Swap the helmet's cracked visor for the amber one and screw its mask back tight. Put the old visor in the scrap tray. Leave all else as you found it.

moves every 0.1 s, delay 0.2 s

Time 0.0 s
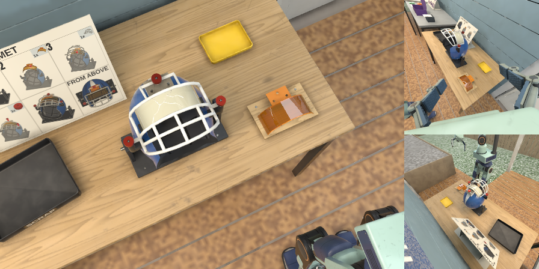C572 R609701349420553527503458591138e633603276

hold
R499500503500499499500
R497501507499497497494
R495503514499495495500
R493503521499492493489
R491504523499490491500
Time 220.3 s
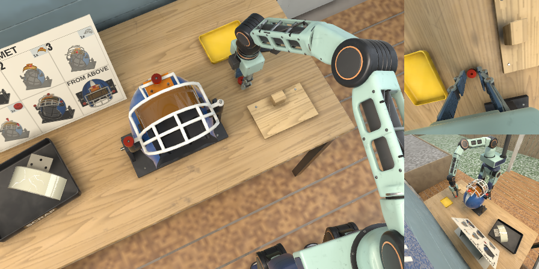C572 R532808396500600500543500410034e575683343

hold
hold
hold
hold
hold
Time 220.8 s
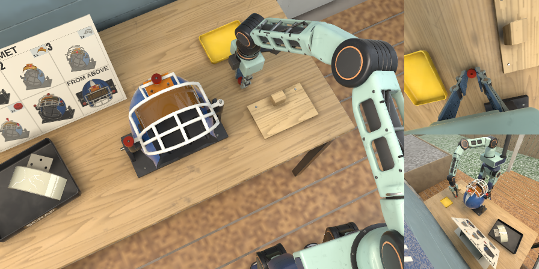C572 R532808396500600500543500410025e575683343

hold
hold
R500492500
R500482500
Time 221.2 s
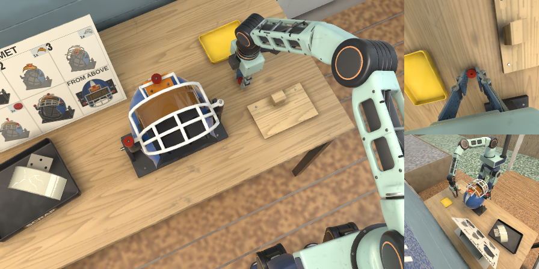C572 R532808396500600500543500410024e575683343

R499471499500499500500
R498463495499498500500e508472496
R496457489499496500500e510465493
R494455483499494500500e508463491
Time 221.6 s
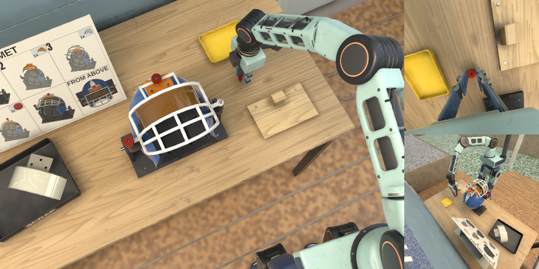C572 R532801396500600501543501410024e577677343

R492454480500492500500e507462489
R491454478499490500500
R492455478499489499500
R492455478499487499500
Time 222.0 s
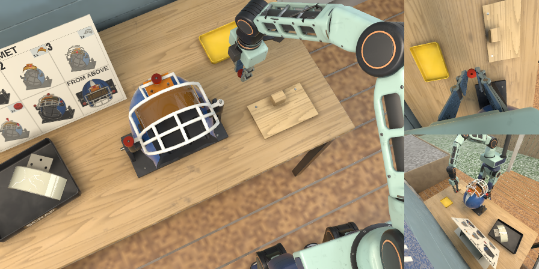C572 R529782389500600501551501414024e580661339

R490455478499486500500
R490455477499485500500
R490456477499483500500
R489458475499481500500
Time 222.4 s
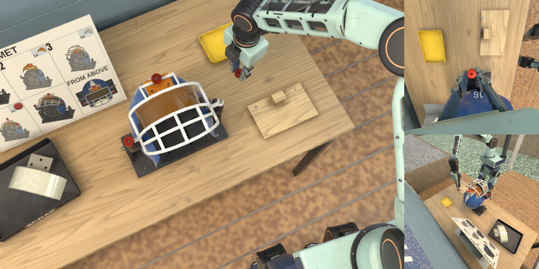C572 R525762380500600501566501425024e583646332

R487459473499479500500
R486462471500477499500
R484470467500477499500
R482479464499478500500
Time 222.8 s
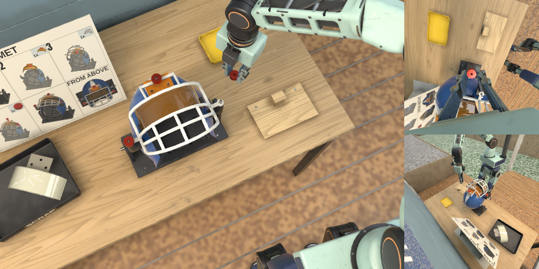C572 R520743369500600500584501446024e585635324

R485495470499485500500
R490508480499492500500
R494515490
R498514497
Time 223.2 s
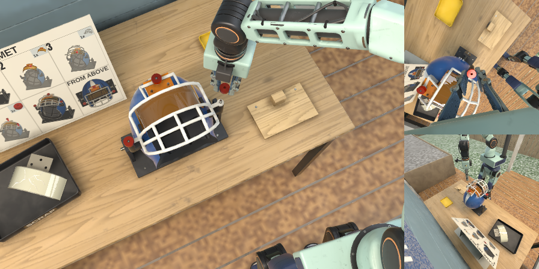C572 R513734355500600501597500474024e584629318

R500509500
hold
hold
hold
